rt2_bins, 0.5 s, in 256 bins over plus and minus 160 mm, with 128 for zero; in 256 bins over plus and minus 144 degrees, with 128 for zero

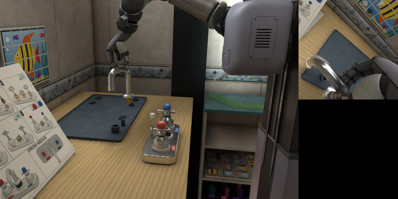R 449 25 238, -29 8 -95, 86 -41 -29, 14, tips 13 26 104, 21 52 105, 5 53 105, -8 36 47. Base. Camera 350 882 396, 2 -96 -29, -100 -2 1

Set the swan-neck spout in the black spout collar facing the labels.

0 104 141 130 128 128 146 254 128 128 128 128 128 128 128 128 128 128 128 128 128 128 128
